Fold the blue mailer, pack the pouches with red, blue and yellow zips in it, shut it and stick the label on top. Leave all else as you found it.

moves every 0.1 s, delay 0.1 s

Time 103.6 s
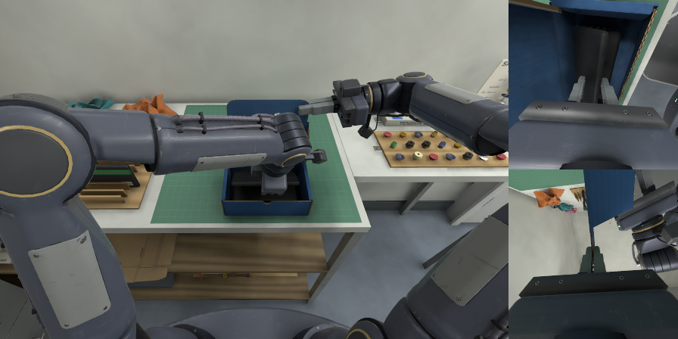C549 R524579362401517500500500400002e585547287 L507622343490594532501532405031e448538288 E500549

L498507491483500499491
L494482496489500498491
L487464500494501496485
L476462501497501491500
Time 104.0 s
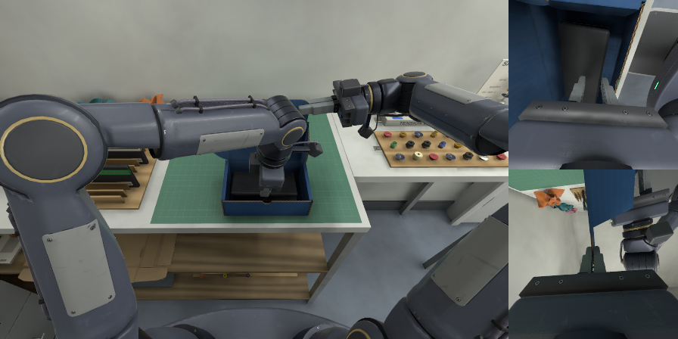C549 R524579362401517500500500400002e585546287 L505620340492599512501512401023e447541293 E500549

L463472502497501486489
L453480502497501483500
L447485502498501481497
L447486501498501480500
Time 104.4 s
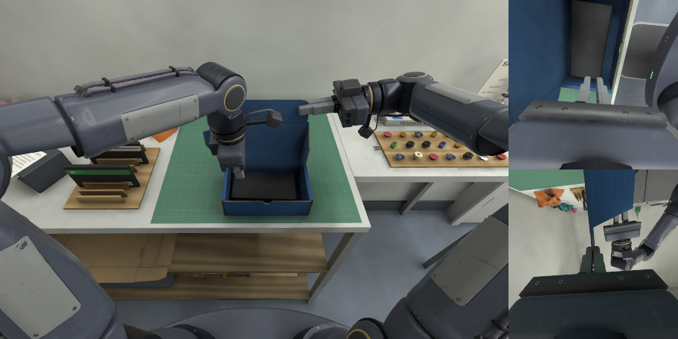C549 R524579362401517500500500400002e585546287 L489609341513599508501507400006e431538282 E500549

L448487504498501480494
L454488511498501480500
L462489521498501480500
L473490533498501479500
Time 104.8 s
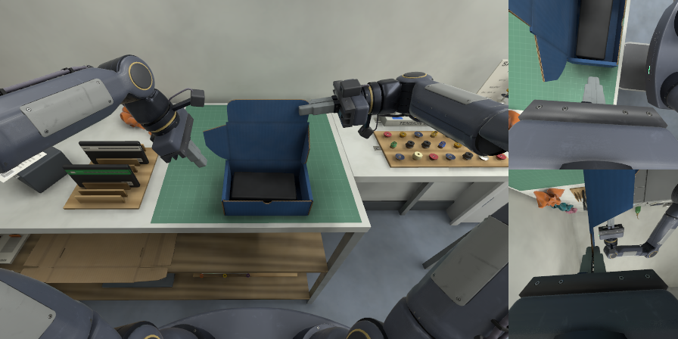C549 R524579362401517500500500400002e585547287 L468604345543590505502504400000e419537269 E500549

L484492541498501480500
L495494542498501482500
L510497534499501486500
L526499521499500491500
